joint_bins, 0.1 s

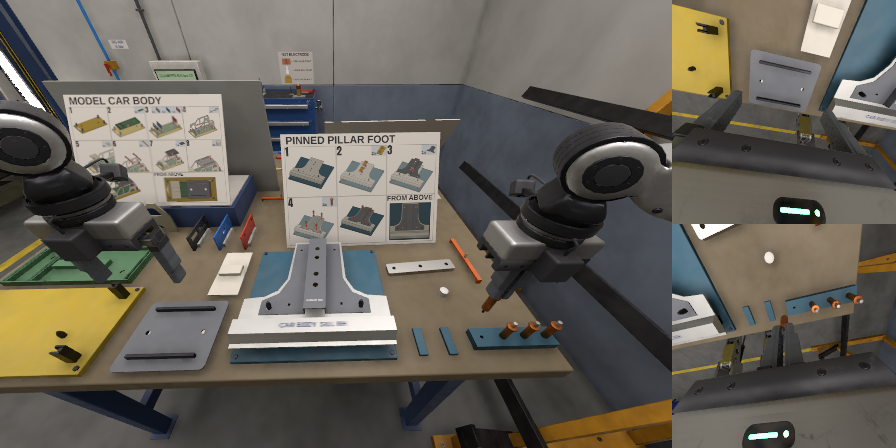R joints 92 69 -83 129 96 -96 59, 332 -254 150, 0 1 -100, 3 -100 -1, 5. L joints 131 73 -124 122 102 -89 46, 350 310 166, 0 0 -100, 0 -100 0, 110. Torso joints 424. Base. Head 0 39. Camera 125 0 448, 78 0 -63, 0 -100 0

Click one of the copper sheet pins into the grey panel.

129 111 129 119 129 127 136 0 128 128 128 128 128 128 128 255 128 128 128 128 128 128
